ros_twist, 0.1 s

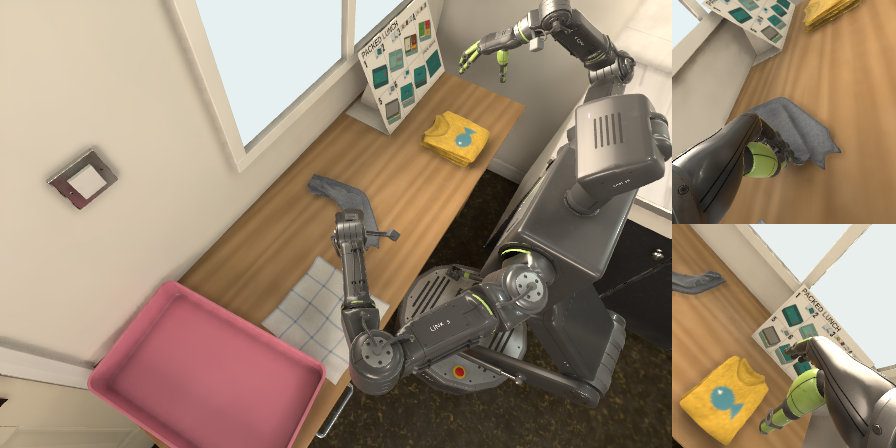R 379 -350 267, 0 -1 -100, 96 27 0, 96, tips 15 -12 123, 21 106 124, 4 106 125, -13 107 122, -28 104 102. L 433 197 42, 0 -1 -100, -56 83 -1, 0, tips 14 -47 123, 21 -49 125, 2 -53 126, -13 -47 122, -27 -49 109. Base. Camera 175 624 980, 30 -39 -87, -80 -60 -1

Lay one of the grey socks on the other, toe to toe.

right_twist: {linear: {x: -0.003, y: -0.001, z: 0.001}, angular: {x: 0.00, y: 0.00, z: 0.00}}
right_gripper: {position: 0.096}
right_thumb: {thumb_x: 0.000, thumb_y: 0.000, thumb_z: 0.000}
right_index: {index_x: 0.000, index_y: 0.000, index_z: 0.000}
right_middle: {middle_x: 0.000, middle_y: 0.000, middle_z: 0.000}
right_ring: {ring_x: 0.000, ring_y: 0.000, ring_z: 0.000}
right_little: {little_x: 0.000, little_y: 0.000, little_z: 0.000}
left_twist: {linear: {x: -0.083, y: -0.076, z: -0.002}, angular: {x: 0.05, y: 0.05, z: 0.61}}
left_gripper: {position: 0.000}
left_thumb: {thumb_x: -0.006, thumb_y: 0.013, thumb_z: 0.019}
left_index: {index_x: 0.000, index_y: 0.000, index_z: 0.000}
left_middle: {middle_x: 0.000, middle_y: 0.000, middle_z: 0.000}
left_ring: {ring_x: 0.000, ring_y: 0.000, ring_z: 0.000}
left_little: {little_x: 0.000, little_y: 0.000, little_z: 0.000}
cmd_vel: {linear: {x: 0.000, y: 0.000}, angular: {z: 0.00}}
